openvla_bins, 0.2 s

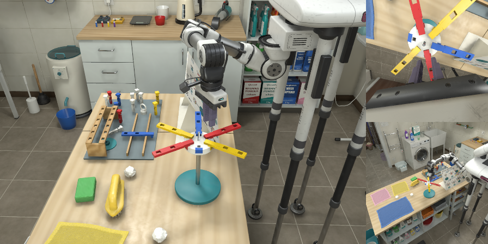R 85 -6 1049, 0 83 56, -48 -49 73, 23. Base. Camera 1741, -1 -82 -57

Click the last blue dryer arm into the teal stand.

128 119 122 128 128 128 53 128 128 128
